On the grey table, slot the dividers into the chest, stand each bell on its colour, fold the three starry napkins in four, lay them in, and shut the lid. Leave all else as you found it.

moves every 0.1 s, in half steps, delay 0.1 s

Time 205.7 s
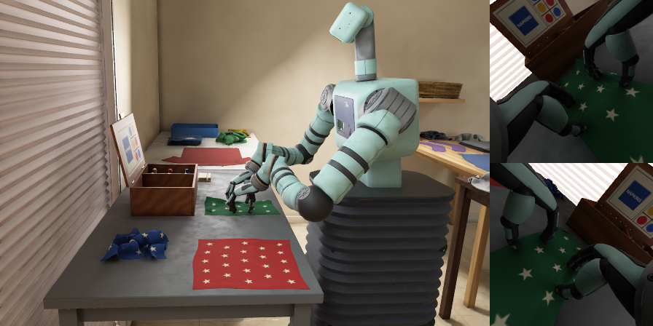C513 R499614581502598480403497475038t513514604i518563605m503565605e566584653 L501614559498598521600504491037t513486605i518437606m503435605e545578475

Rt500504500i500495500 Li500506500m500505500
Ri500495500m500496500 Lt500496500i500506500m500505500
Rt500504500i500495500m500496501 Lt500496500i500506500m500505500
Ri500495500m500496501 L500504500t500495500i500506500m500505500
Rt499504500i500495500m500496500 Lt500495500i500506500
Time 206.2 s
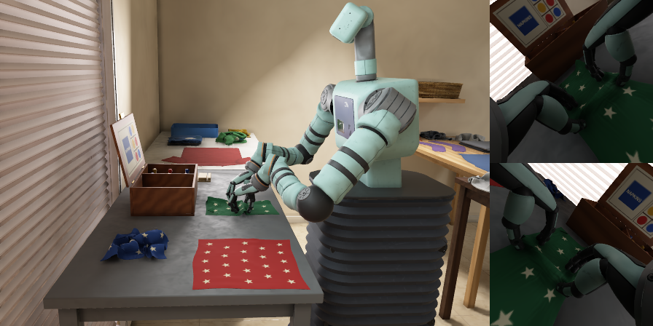C513 R499614580502598480403497475028t513518604i518556605m503560605e566584653 L501614559498598521600504491025t513482605i518446606m504442605e546578475

Rt499504500i500495500m500495500 L503502499t500495500i500506500m500504501
Rt500504500i500495500 Lt499495500i500507500m500504501
Rt500504500i500495500m500496500 Lt499494500i500507500m500504501
Rt500505500i500495500m500496500 L503504499t500494500i500507499m500505500
Ri500495500m500496501 Lt500494500i500508498m500505500
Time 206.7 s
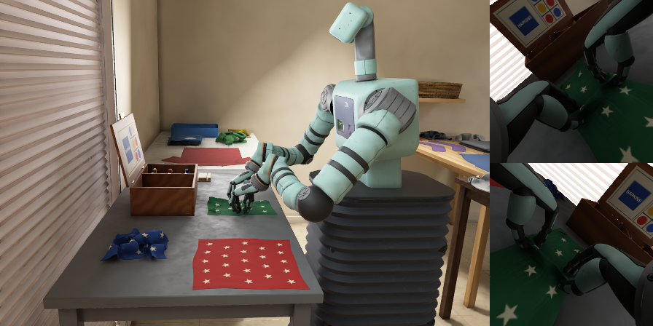C513 R499614580502598480403496475015t513523604i518548605m504554605e566584653 L501614559498598521600504491011t513475605i518455606m504448605e546578475

Rt499505500i500494500m500496501 Lt500493499m500505500
R500504500t499505500i500494499m500496500 Lt500493499i499505498m500504500
Rt500505500i500494498m500495500 Lt499493499m499504500
R502502501t500505500i500495499m500501501 Lt499498499i499502499m499504500
Rt500506499 Lt500494498i499503499m500501500
